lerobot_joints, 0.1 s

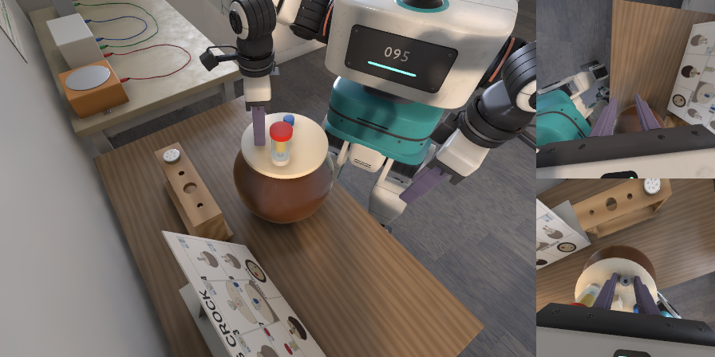R joints 131 53 -112 125 -64 86 121, 344 -207 967, 0 0 -100, -81 -58 0, 38. L joints 131 47 -109 121 -55 79 -31, 340 137 993, -3 -17 -99, 99 -17 0, 41. Torso joints 286. Base. Camera 748 75 1441, -51 -33 -80, -53 85 -1
{"right_j1.pos": 130.6, "right_j2.pos": 52.6, "right_j3.pos": -111.9, "right_j4.pos": 124.9, "right_j5.pos": -64.1, "right_j6.pos": 86.1, "right_j7.pos": 121.1, "right_grip.pos": 29, "left_j1.pos": 131.2, "left_j2.pos": 46.9, "left_j3.pos": -108.6, "left_j4.pos": 121.5, "left_j5.pos": -55.2, "left_j6.pos": 78.6, "left_j7.pos": -31.4, "left_grip.pos": 32, "t1.pos": 285.5, "forward.pos": 0.0, "left.pos": 0.0, "turn_left.pos": 0.0}

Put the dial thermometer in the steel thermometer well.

{"right_j1.pos": 131.4, "right_j2.pos": 52.1, "right_j3.pos": -111.0, "right_j4.pos": 123.6, "right_j5.pos": -62.3, "right_j6.pos": 87.8, "right_j7.pos": 120.6, "right_grip.pos": 54, "left_j1.pos": 131.2, "left_j2.pos": 46.9, "left_j3.pos": -108.6, "left_j4.pos": 121.5, "left_j5.pos": -55.2, "left_j6.pos": 78.6, "left_j7.pos": -31.4, "left_grip.pos": 32, "t1.pos": 285.6, "forward.pos": 0.0, "left.pos": 0.0, "turn_left.pos": 0.0}
